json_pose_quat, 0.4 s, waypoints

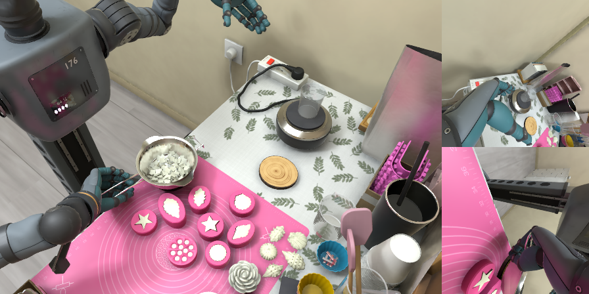R 279 -44 41, 24 75 -62, -96 11 -24, 0, tips 14 44 123, 20 49 125, 5 47 126, -12 47 121, -27 52 109. L 281 392 255, 80 -46 -39, -33 -88 35, 96, tips 15 12 123, 21 -106 124, 4 -106 125, -13 -107 122, -28 -104 102. Camera 688 -220 729, -38 48 -79, 78 62 0
{"right": {"position": [0.279, -0.044, 0.041], "rotation": [0.388, -0.635, 0.637, 0.199], "gripper": 0.000, "thumb": [0.014, 0.044, 0.123], "index": [0.020, 0.049, 0.125], "middle": [0.005, 0.047, 0.126], "ring": [-0.012, 0.047, 0.121], "little": [-0.027, 0.052, 0.109]}, "left": {"position": [0.281, 0.392, 0.255], "rotation": [0.243, 0.833, -0.055, 0.494], "gripper": 0.096, "thumb": [0.015, 0.012, 0.123], "index": [0.021, -0.106, 0.124], "middle": [0.004, -0.106, 0.125], "ring": [-0.013, -0.107, 0.122], "little": [-0.028, -0.104, 0.102]}}

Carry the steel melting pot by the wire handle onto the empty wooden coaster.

{"right": {"position": [0.278, -0.045, 0.040], "rotation": [0.371, -0.642, 0.644, 0.189], "thumb": [0.019, 0.071, 0.109], "index": [0.019, 0.031, 0.116], "middle": [0.005, 0.040, 0.121], "ring": [-0.012, 0.044, 0.120]}, "left": {"rotation": [0.243, 0.833, -0.056, 0.495]}}
